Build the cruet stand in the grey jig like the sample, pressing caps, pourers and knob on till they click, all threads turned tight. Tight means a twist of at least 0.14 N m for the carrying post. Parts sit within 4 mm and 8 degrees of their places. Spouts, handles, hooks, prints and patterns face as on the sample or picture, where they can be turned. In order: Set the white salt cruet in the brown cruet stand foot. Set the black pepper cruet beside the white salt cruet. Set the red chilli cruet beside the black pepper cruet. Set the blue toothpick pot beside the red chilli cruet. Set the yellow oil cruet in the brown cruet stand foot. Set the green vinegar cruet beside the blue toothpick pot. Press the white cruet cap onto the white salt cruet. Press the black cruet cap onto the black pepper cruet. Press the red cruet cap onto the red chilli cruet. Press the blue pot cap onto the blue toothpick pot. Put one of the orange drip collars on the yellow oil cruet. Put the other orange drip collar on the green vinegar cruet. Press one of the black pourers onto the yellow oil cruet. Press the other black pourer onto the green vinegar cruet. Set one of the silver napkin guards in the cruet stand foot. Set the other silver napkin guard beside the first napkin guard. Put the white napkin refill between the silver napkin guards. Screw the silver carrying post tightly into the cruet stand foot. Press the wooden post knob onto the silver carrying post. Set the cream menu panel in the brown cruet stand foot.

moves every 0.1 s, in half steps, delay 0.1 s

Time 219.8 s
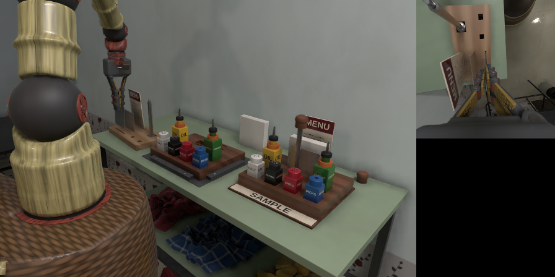C521 R419580545496600498421495439002e427457457

R522394495500498498500
R536394493500496498500
R550400490
R567410484500498500500
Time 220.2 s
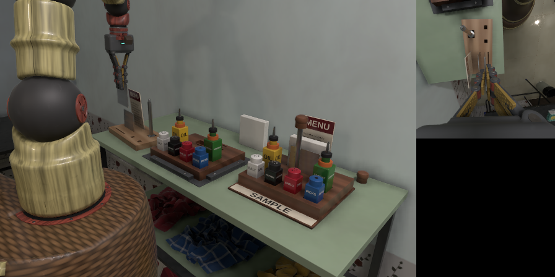C521 R425558544497600499422497437002e429449449

R579426479
R591444473500496498500
R597462465
R599480459500498498500
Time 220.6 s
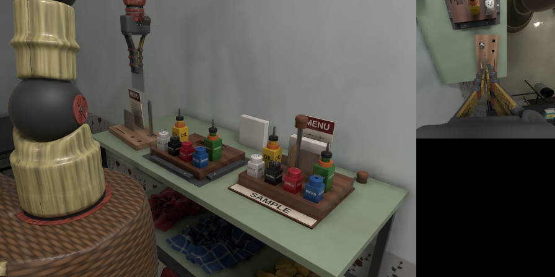C521 R443544540497600499424497435002e435444441

R600494453500498498500
R598508447
R594518443500498498500
R590528441500496498500
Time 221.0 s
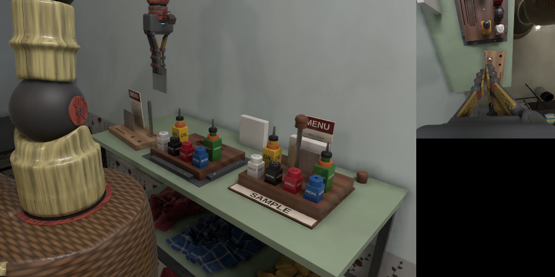C521 R464544530497600499425497434002e442441434

R586534441500496496500
R580542439
R576546435500498498500
R570550432502498498500
